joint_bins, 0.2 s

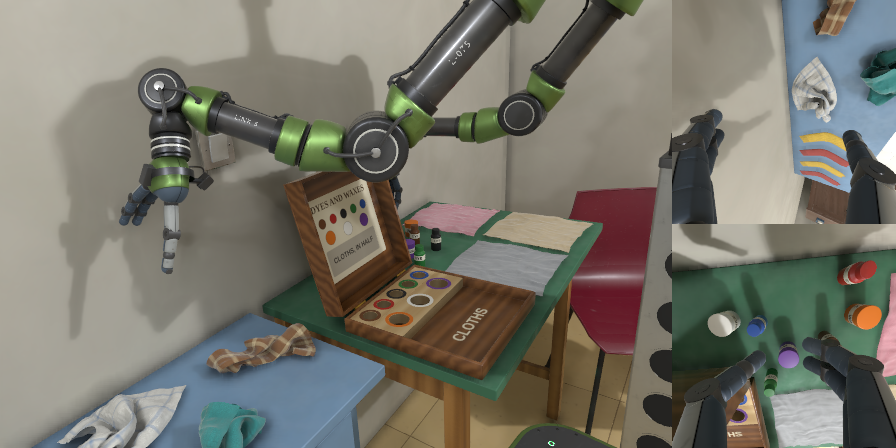R joints -13 29 63 40 -87 95, 615 -21 924, 0 0 -100, 13 -99 0, 40, tips 0 -29 146, 12 28 146, -12 28 146. L joints 41 37 77 -30 -115 -47, 532 686 1095, 33 34 -88, -94 6 -33, 126, tips 0 75 145, 12 -74 147, -12 -74 147. Torso joints 748. Base. Camera -220 948 1357, 69 -63 -34, -70 -71 -10

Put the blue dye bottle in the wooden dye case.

128 127 138 128 121 134 81 128 128 128 128 128 128 128 128 128 128 128 128 128 128 128 255 128 128 128 128 128 128 128 128 128 116 128 128 128
